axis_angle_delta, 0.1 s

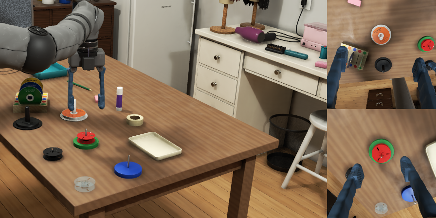R 555 114 128, 1 -2 -100, 100 0 1, 72. L 564 327 276, 0 0 -100, 6 -100 0, 124. Camera 333 -1256 680, 30 88 -37, 95 -29 7

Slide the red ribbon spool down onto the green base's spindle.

done
